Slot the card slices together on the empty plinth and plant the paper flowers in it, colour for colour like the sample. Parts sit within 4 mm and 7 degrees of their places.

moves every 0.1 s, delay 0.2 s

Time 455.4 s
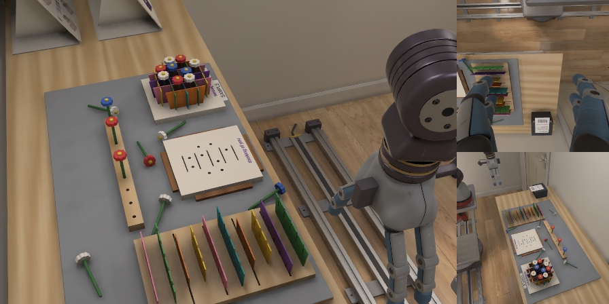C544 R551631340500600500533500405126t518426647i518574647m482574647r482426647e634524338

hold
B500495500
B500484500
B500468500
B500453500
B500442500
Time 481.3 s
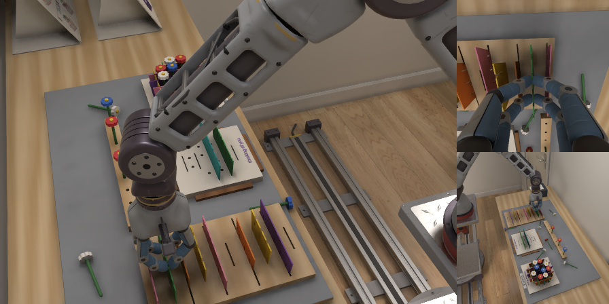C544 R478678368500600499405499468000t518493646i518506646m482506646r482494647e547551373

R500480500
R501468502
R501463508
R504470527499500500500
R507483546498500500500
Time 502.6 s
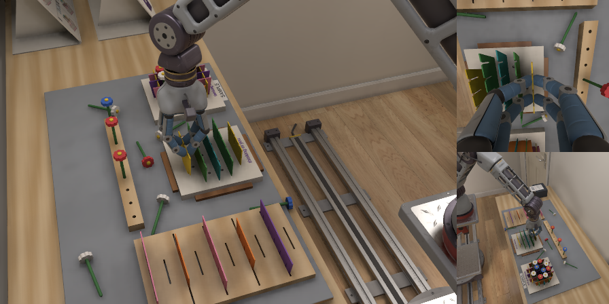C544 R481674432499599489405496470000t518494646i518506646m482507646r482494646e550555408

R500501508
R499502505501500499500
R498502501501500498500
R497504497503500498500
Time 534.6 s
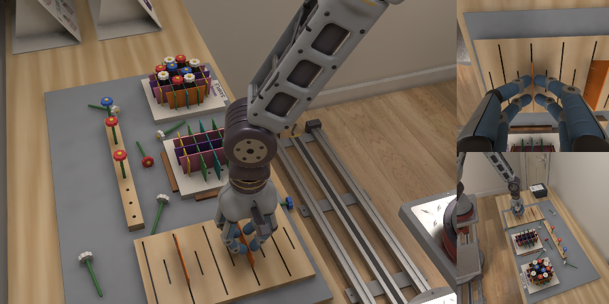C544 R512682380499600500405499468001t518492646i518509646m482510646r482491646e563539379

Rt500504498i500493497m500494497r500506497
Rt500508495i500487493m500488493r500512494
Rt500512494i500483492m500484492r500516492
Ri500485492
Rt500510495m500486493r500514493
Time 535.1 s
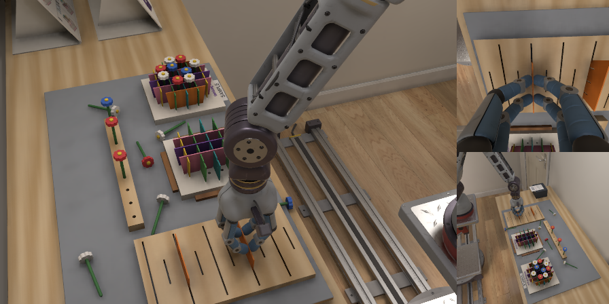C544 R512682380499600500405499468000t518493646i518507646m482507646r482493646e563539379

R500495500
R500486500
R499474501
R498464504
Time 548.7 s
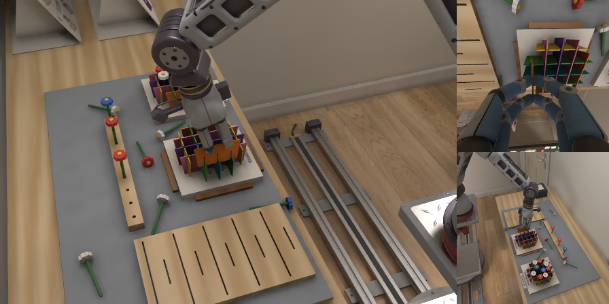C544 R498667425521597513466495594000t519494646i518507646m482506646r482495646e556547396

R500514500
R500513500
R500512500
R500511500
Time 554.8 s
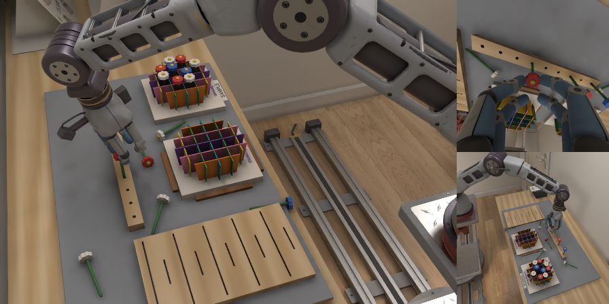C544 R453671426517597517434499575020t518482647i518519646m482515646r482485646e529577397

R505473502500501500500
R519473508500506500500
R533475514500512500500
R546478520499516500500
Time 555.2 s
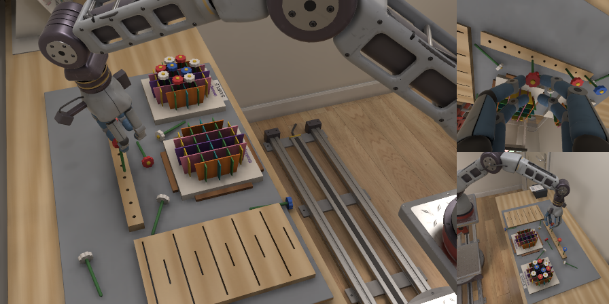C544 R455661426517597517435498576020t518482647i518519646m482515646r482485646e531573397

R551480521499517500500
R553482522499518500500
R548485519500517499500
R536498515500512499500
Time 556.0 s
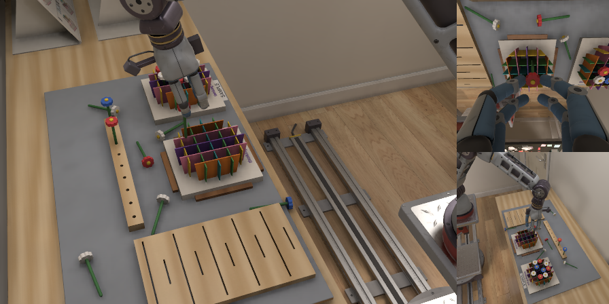C544 R487653439522597508468499595020t518482647i518518646m482515646r482485646e552552403

R500504500
hold
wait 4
R500507500
R500515500
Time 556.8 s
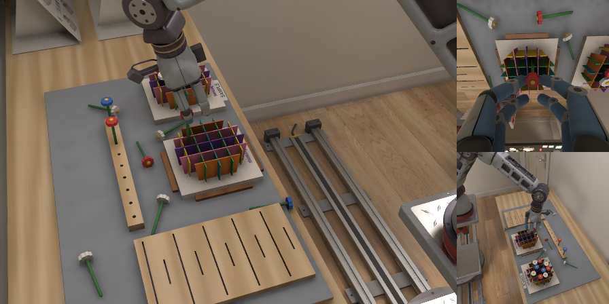C544 R487657440522597508468499595020t518482647i518518646m482515646r482485646e551553404

R500521500
R500520500
R500516500
R500511500
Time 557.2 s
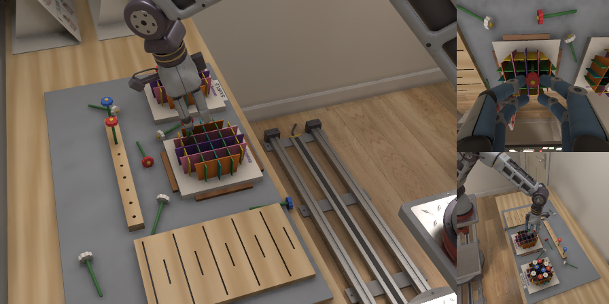C544 R487663440522597508468499595020t518482647i518518646m482515646r482485646e549554405

R500508500
R500507500
hold
hold
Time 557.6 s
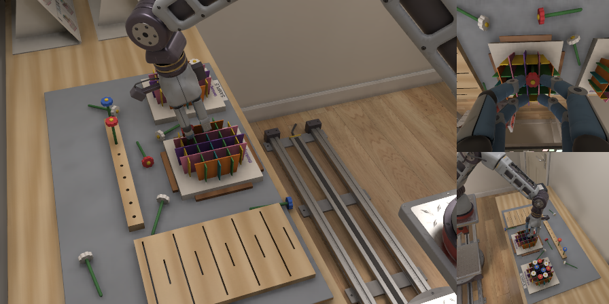C544 R487667440522597508468499595020t518482647i518518646m482515646r482485646e548556405

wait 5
R500502500
R500504500
R499506500
R499505500
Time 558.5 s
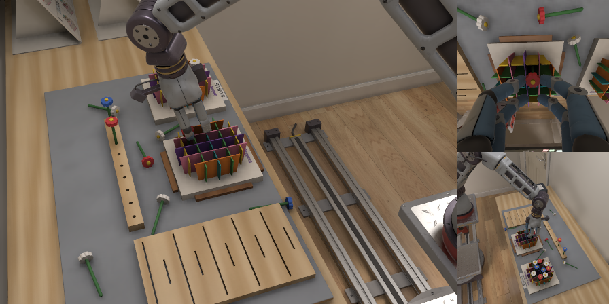C544 R487668440522597508468499595020t518482647i518518646m482515646r482485646e547557406

R499504500
R500501500
hold
hold
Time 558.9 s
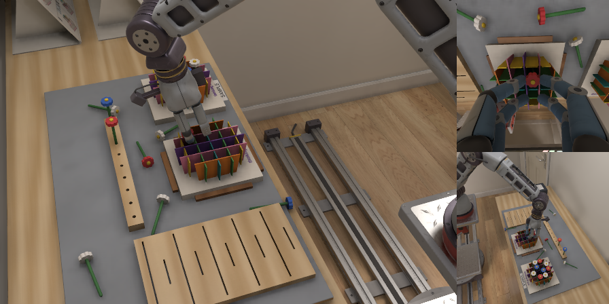C544 R487670440522597508468499595020t518482647i518518646m482515646r482485646e546558406

hold
Ri500499500
Rt500501500
Rt500499500i500501500
Rm500501500r500499500
Rt500498500i500501500m500502500r500498500
Ri500502500
Rt500497500i500503500m500504500r500496500
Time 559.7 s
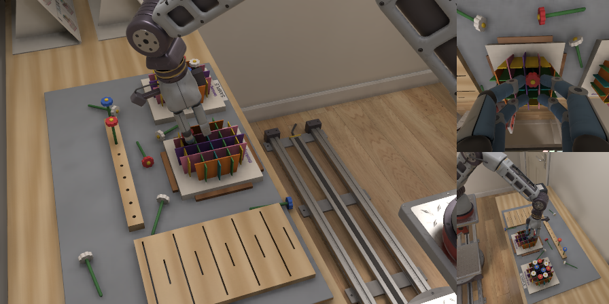C544 R487670440522597508468499595022t518481647i518520647m482516646r482485646e546558406

Rt500497500i500503500m500505500r500495500
hold
Rm500503501r500496501
hold
hold
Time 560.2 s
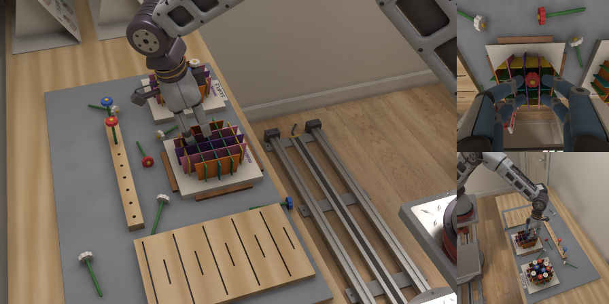C544 R487670440522597508468499595028t518478647i518522647m482520646r482480646e546558406

R499489500m500501500
R495478502500498500500t500499500i500501500m500502500r500498500
R481474506499486501500t500498500
R465480510497472502500
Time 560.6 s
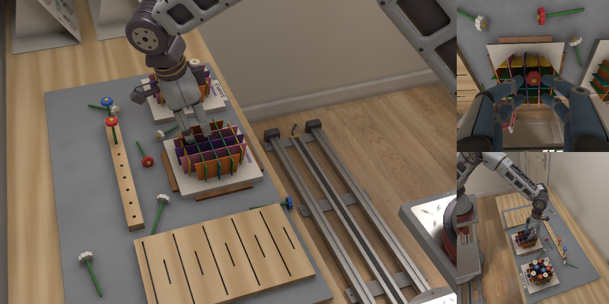C544 R486668440522597508468499595029t518478647i518523647m482522647r482478647e547557406

R450488513497460502500t500499500
R441493516497454502500
R437498517498451501500
R438498517500452501500
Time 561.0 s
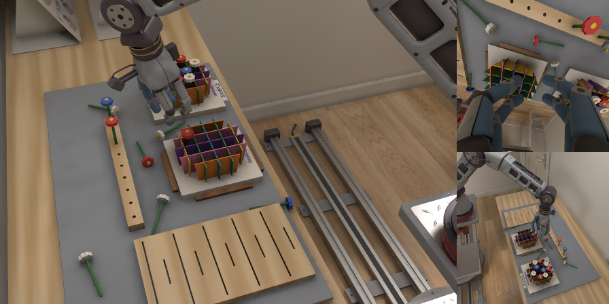C544 R471660444515598513433501574032t518476647i518524647m482524647r482476647e544560406

R446501515501456500500
R457505512502463500500
R473511508501478500500
R486513504501491501500
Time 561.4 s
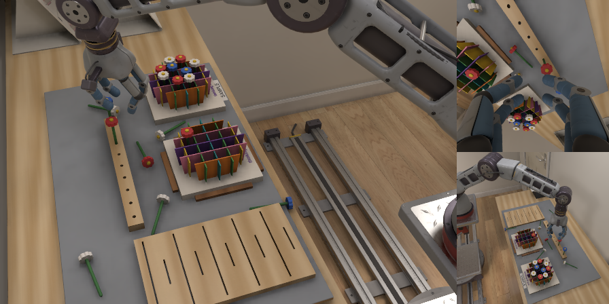C544 R447660450506598519402502519032t518476647i518524647m482524647r482476647e532576408

R495510502
hold
hold
hold
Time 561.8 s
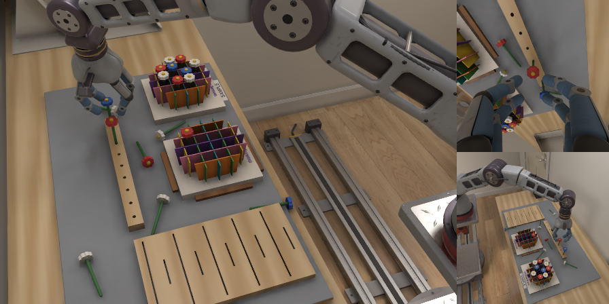C544 R442664452502598520400501506032t518476647i518524647m482524647r482476647e528584409

hold
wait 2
R500509500503500501500
R500517500505500501500
R500519500504500501500
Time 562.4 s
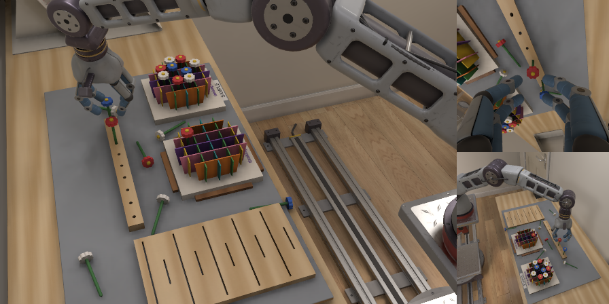C544 R442664452502598520400501506032t518476647i518524647m482524647r482476647e528584409

R500515502
R501509502
hold
R500500500
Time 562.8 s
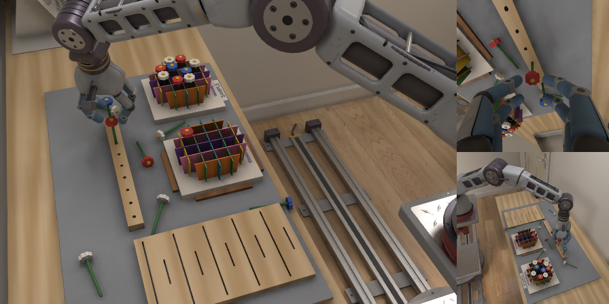C544 R442670452501597525400499506032t518476647i518524647m482524647r482476647e528584408

Rt500502500i500498500m500498500r500502500
Rt500506500i500495500m500494500r500506500
Rt500509500i500491500m500491500r500509500
Rt500505500i500495500m500495500r500505500
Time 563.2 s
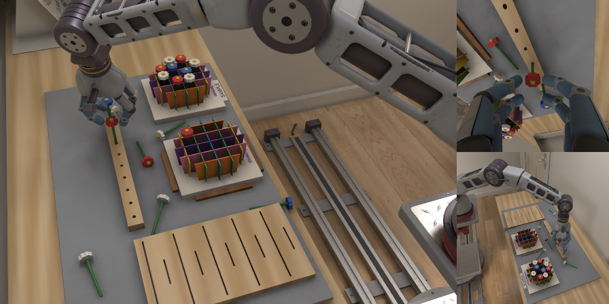C544 R442671452501597525400499506031t518476647i518523647m482524647r482476647e528585408

Rt500501500i500499500m500494500r500505500
Rt500503499i500497499m500498499r500502499
Rt500503499
hold
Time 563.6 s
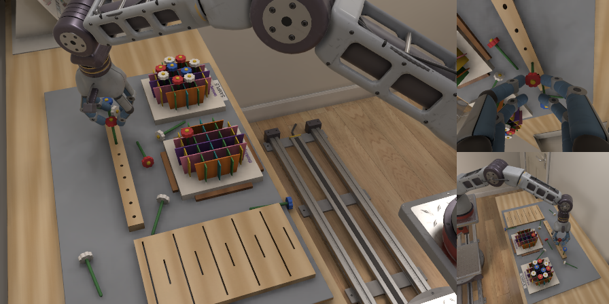C544 R442671452501597525400499506022t518482647i518519647m482516647r482484647e528585408

hold
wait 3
R500491500
R500482500
R502473499
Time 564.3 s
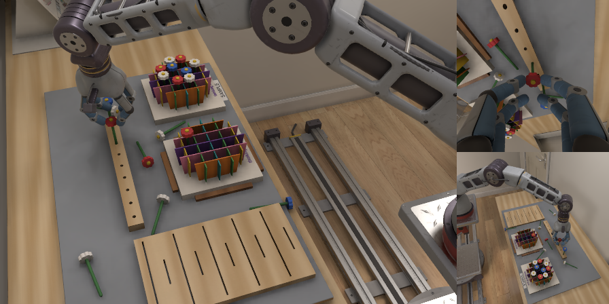C544 R442671452501597525400499506020t518483647i518519647m482515646r482485646e528585408

R507472496
R524473489500496500500
R541479482500491500500
R555483477500487499500
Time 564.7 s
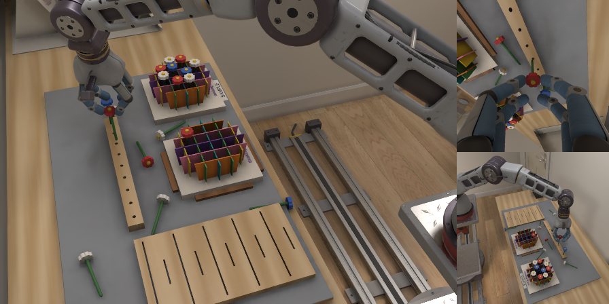C544 R443662452501597525400499506020t518483647i518519647m482515646r482485646e530580407

R558486475499487499500
R559487475499487499500
R559488475499487499500
R558488475499487499500
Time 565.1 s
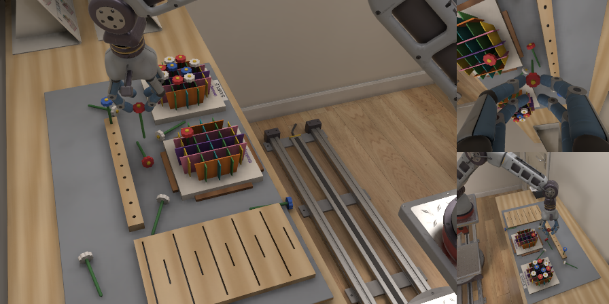C544 R462655444497597525400499491020t518483647i518519647m482515646r482485646e546556401

R555490477499488499500
R543501482499491499500
R529513488500494499500
R514519494
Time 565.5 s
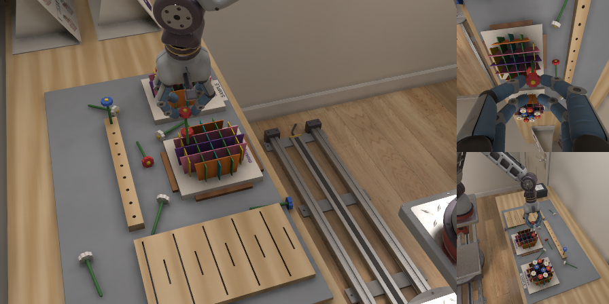C544 R485650434492597524404499473020t518483647i518519647m482515646r482485646e566540395

R505517498
R500511500
R500505500
Ri500497499
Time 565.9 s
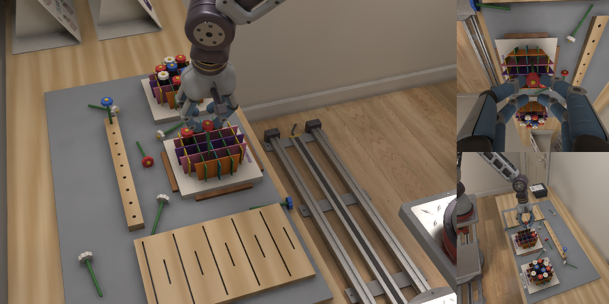C544 R493656431492597523405500468019t518483647i518519647m482515646r482485646e569538393

hold
hold
hold
hold
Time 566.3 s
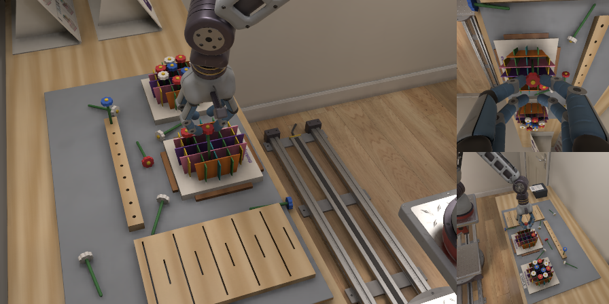C544 R493657431492597523405500468019t518483647i518518647m482515646r482485646e568538394

R499508500
R499515500
R499520500
R500519500
R500516500
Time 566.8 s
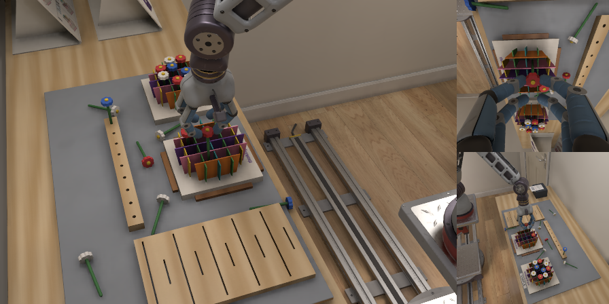C544 R493660431492597523405500468019t518483647i518518647m482515646r482485646e567539394

R500512500
R500507500
R500506500
R500503500
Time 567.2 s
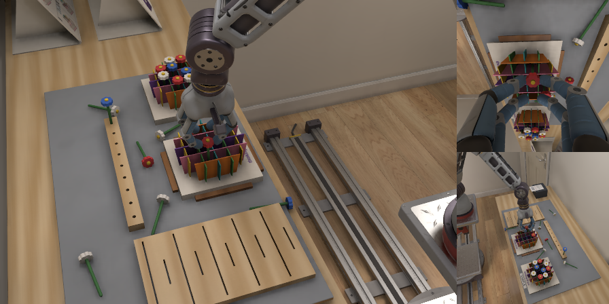C544 R493666431492597523405500468019t518483647i518518647m482515646r482485646e563541395

R500502500
hold
hold
hold
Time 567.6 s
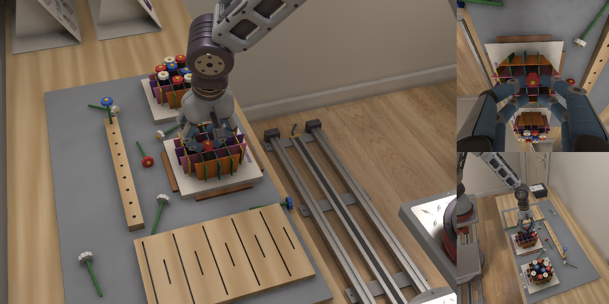C544 R493668431492597523405500468019t518483647i518518647m482515646r482485646e562542396

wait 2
R501502500
R501504501
R501506501
R500505501
R500503500
hold
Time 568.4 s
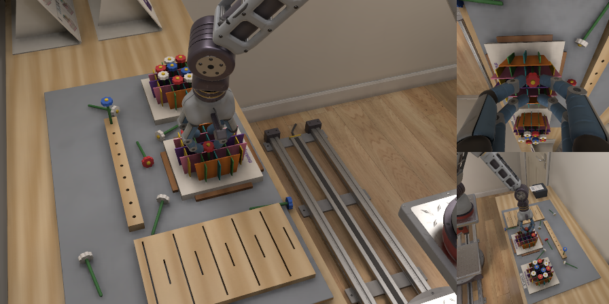C544 R493669431492597523405500468019t518483647i518518647m482515646r482485646e562542396

hold
hold
Ri500498499
Rt500501500i500499500
Rt500499500i500501500
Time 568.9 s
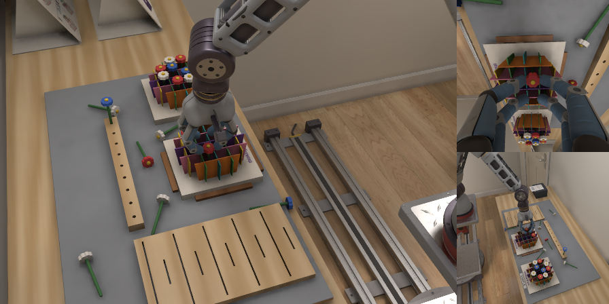C544 R493670431492597523405500468019t518483647i518518647m482515646r482485646e561543396

Rm500501500r500499500
Rt500499500i500501500m500502500r500498500
Rt500498500i500502500
Rt500497500i500503500m500504500r500496500
Rt500497500i500503500
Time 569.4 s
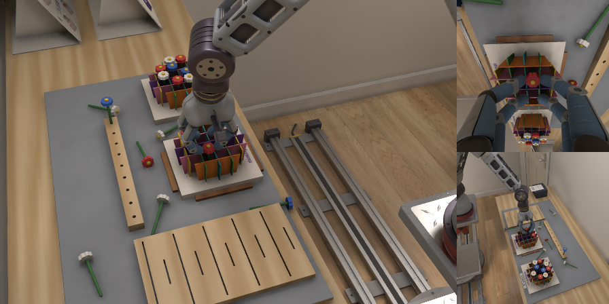C544 R493670431492597523405500468021t518482647i518519647m482516646r482484646e561543396

Ri500501500m500504500r500497500
Rr500498501
Rr500498501
Rm500501501
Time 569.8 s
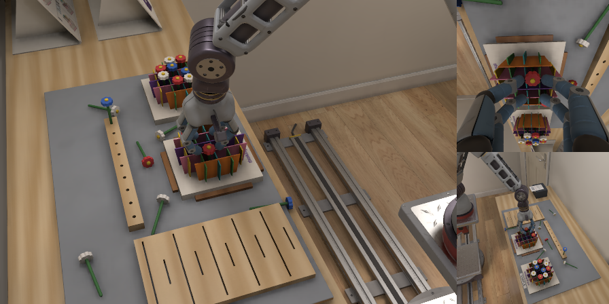C544 R493670431492597523405500468027t518479647i518522647m482519646r482481646e561543396

hold
hold
R499490500
R496480502499499500500t500499500i500501500m500501500r500498500
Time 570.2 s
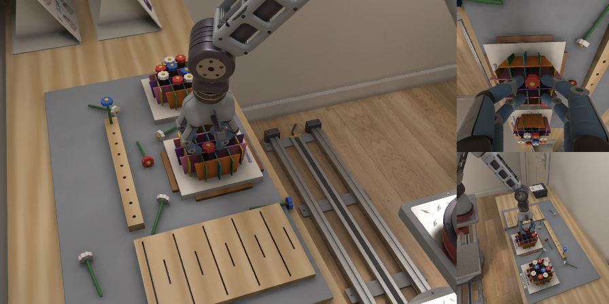C544 R493670431492597523405500468027t518478647i518522647m482521647r482479647e561543396

R485474509499492500500t500498500i500502500m500503500r500497500
R471478518498485499500
R458486526498478499500
R450493531498474500500
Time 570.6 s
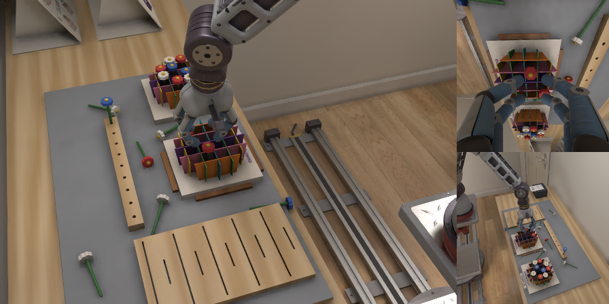C544 R491664433491597522406500465029t518478647i518522647m482522647r482478647e564541396

R447498533498471501500
R447498533498469502500
R447498533499468504500
R447498533500468506500
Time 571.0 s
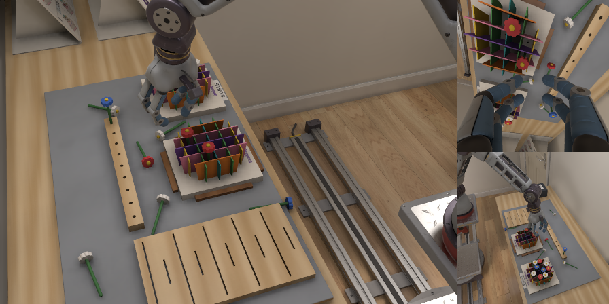C544 R472660444486598515424499435031t518476647i518523647m482524647r482476647e555549404

R447499533501468507500
R449500532502468508500
R455502528503470509500
R464506523503474509500
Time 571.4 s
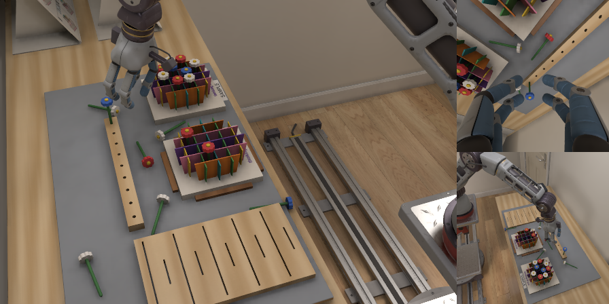C544 R450659456475597506459495409031t518476647i518524647m482524647r482476647e544564414

R477510515503484506500
R488513508501493503500
R496509502
hold
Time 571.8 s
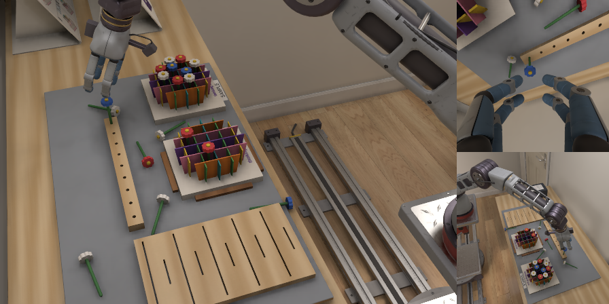C544 R435661465465594498493496400031t518476647i518524647m482524647r482476647e537579423

hold
R500499500
hold
hold
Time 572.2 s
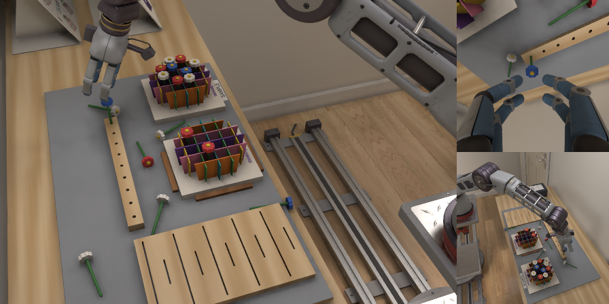C544 R434663466464593498494496400031t518476647i518524647m482524647r482476647e536581423

hold
R498508499503501501500
R497516499505501502500
R496520498504500502500
R497516500502500501500
R498510500
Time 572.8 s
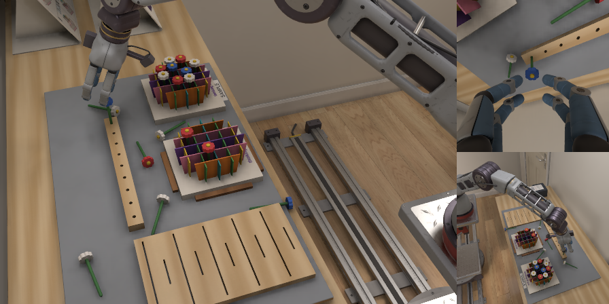C544 R433667466462593502493500400031t518476647i518524647m482524647r482476647e536581422

hold
hold
Rt500503500i500498500m500497500r500502500
Rt500506500i500494500m500494500r500506500
Ri500491500m500491500r500509500
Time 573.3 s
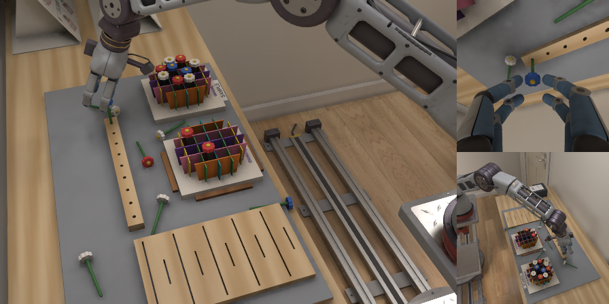C544 R432670466462592503493500400031t518477647i518524647m482524647r482476647e535582422

Rt500506500i500494500m500494500r500506500
Rt500501500i500499500m500494500r500506500
Rt500503499i500497499m500498499r500502499
hold
